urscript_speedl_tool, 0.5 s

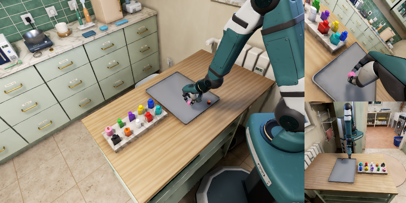R 134 704 668, 3 100 3, -66 0 75, 6, tips 15 31 124, 16 60 126, 6 44 69. Base. Camera 1550, -6 72 70, 100 9 0

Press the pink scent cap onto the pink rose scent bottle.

speedl(in_tool([0.250, 0.115, -0.070, -0.03, 0.01, -0.54]), a=5)
rq_move(255)
set_thumb([0.000, 0.000, 0.000])
set_index([0.000, 0.000, 0.000])
set_middle([0.000, 0.000, -0.006])
set_base([0.000, 0.000, 0.000])
